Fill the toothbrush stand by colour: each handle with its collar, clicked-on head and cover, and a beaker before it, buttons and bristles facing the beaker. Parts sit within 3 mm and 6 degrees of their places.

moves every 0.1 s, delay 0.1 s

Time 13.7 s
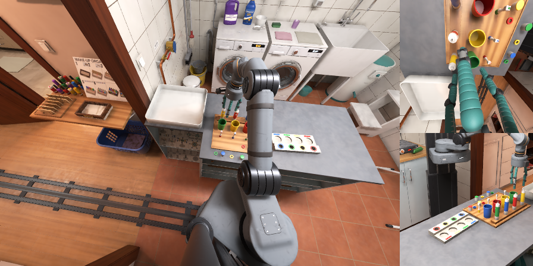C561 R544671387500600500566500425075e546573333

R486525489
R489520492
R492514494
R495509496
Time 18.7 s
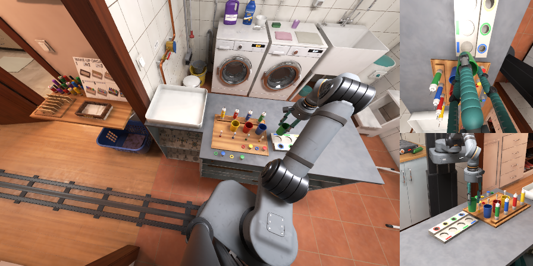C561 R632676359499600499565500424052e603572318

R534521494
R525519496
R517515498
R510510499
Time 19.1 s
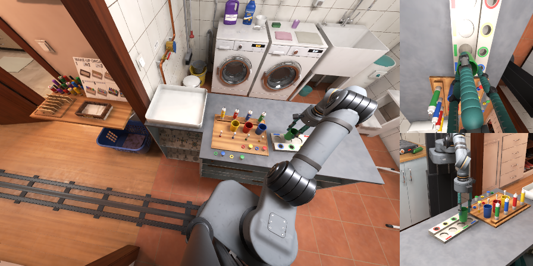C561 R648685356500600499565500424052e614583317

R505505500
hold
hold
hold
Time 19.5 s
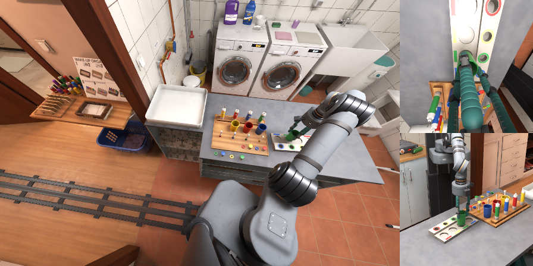C561 R651688355500600500565500424052e616586317

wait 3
R500502499
R500504498
R500506499
R500507500
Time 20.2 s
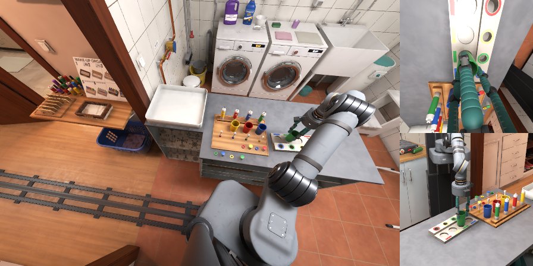C561 R651689355500600500565500424052e616586317

R500508500
R500508500
R500506500
R500504501
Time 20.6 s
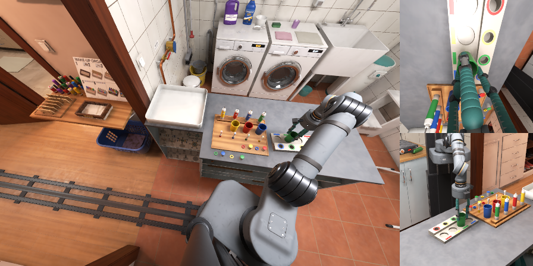C561 R651693355500600500565499424052e617588317

hold
R500501500
hold
hold
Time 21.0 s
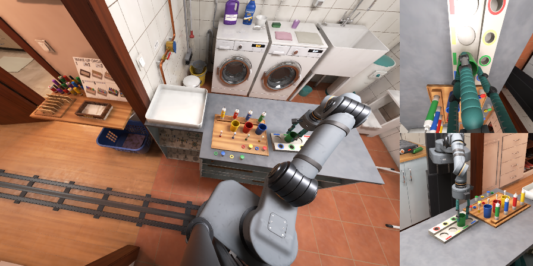C561 R651693355500600500565500424052e617589317

R500500500500500500510
R500500500500500500509
hold
hold
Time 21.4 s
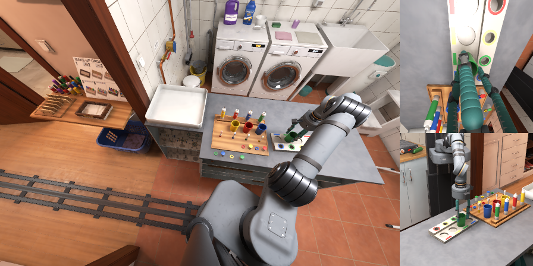C561 R651694355500600500565500424062e617588317

hold
hold
R500489500
R499478500
R495472500
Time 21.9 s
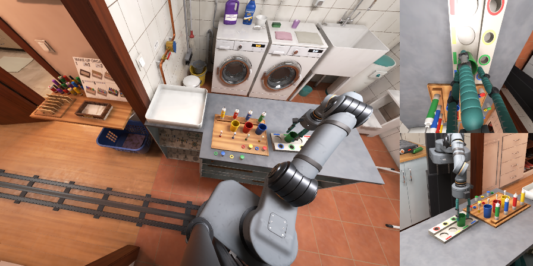C561 R651689355500600500565500424062e616585316

R489472502
R472475507
R454479511
R440485515
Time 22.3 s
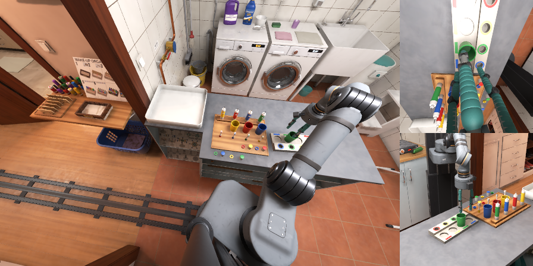C561 R639678358501600501565500424062e607575317

R435491516499500500503
R434497516e454487513
R435501516e455492513
R434504516
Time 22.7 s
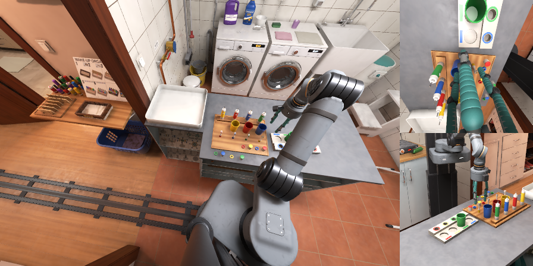C561 R612676364501600500565499424065e588568321

R434505516500500501500
R435507516
R436509516
R440510516
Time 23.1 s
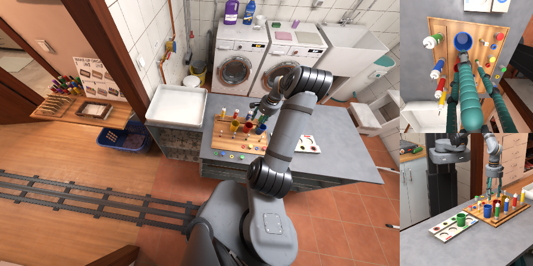C561 R587678370500600500565500424064e574567325

R445509514
R455508512
R465507509
R475505506
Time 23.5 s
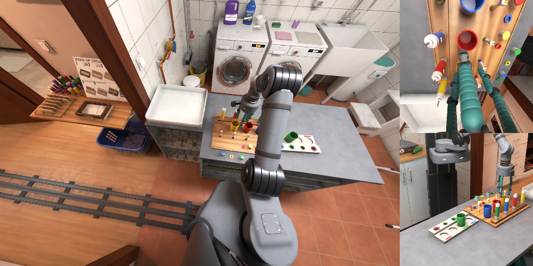C561 R565682376501600500565499424065e560570330

R484503505
R493502502
R498501500
hold
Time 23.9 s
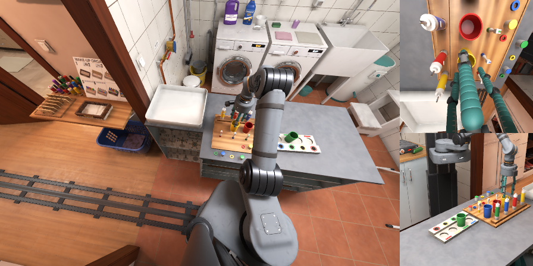C561 R559684377500600500565500424065e555572332

hold
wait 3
R501512500
R501523500
R501524500
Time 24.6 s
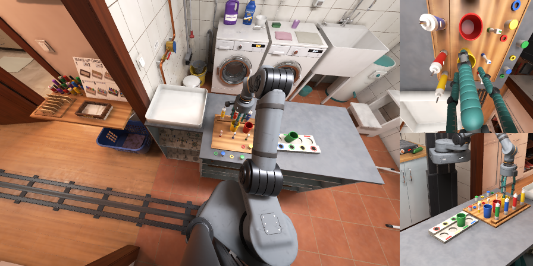C561 R559687377500600500565500424065e555574334

R501517500
R500509500
R500503500
hold
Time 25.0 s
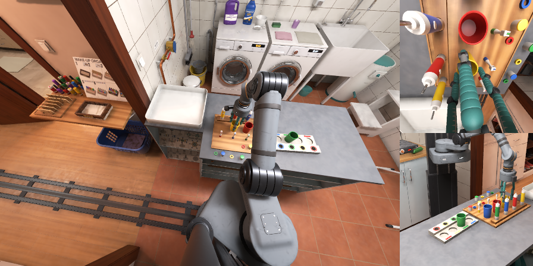C561 R559693377500600500565500424065e555577335

R500500500500500500485
hold
hold
hold
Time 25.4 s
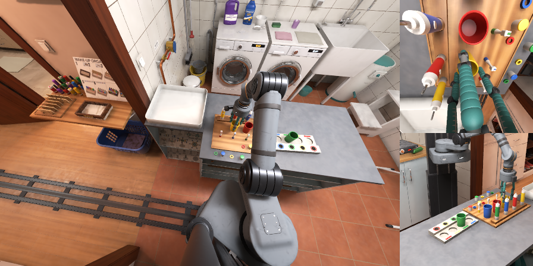C561 R559693377500600500565500424060e555577335

hold
hold
hold
hold
R500487500
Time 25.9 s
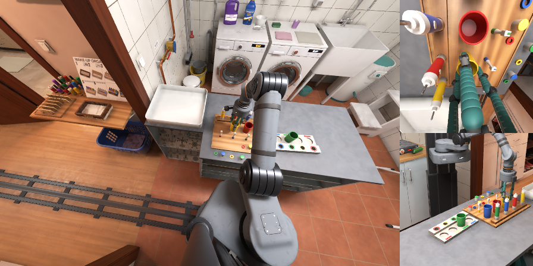C561 R559693377500600500565500424052e555577335

R500473500
R500463499
R501461499
R505465498
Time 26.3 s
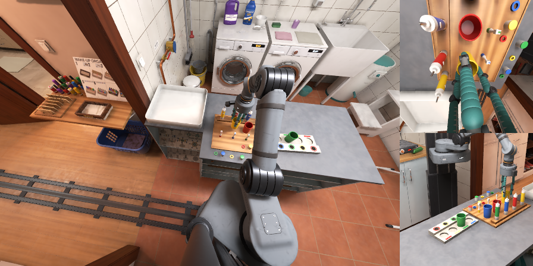C561 R559681377500600501565500424052e555571331

R512470496
R526469491
R539465487
R549465485
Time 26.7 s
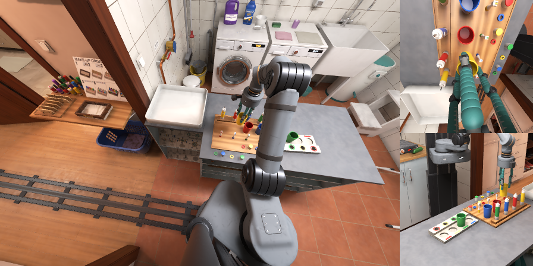C561 R567667374500600501565500424052e558563325

R553469484
R555473485
R556476486
R558480486
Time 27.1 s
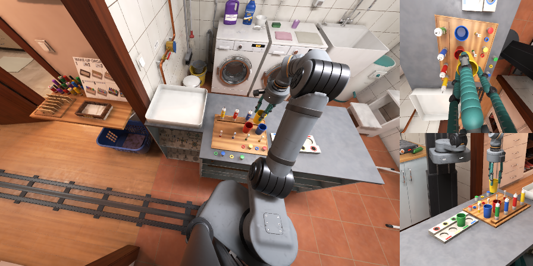C561 R590654368500600500565500424052e571557317

R560484486
R561488486
R562492487
R562497488
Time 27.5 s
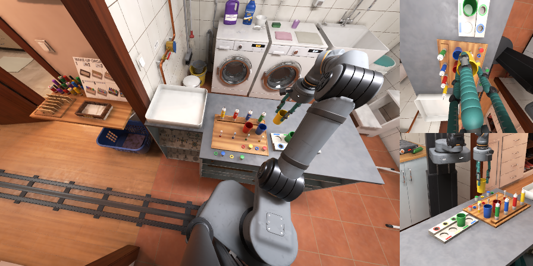C561 R616647362500600500565500424052e586558312

R562502488
R561508489
R561513490
R559521491
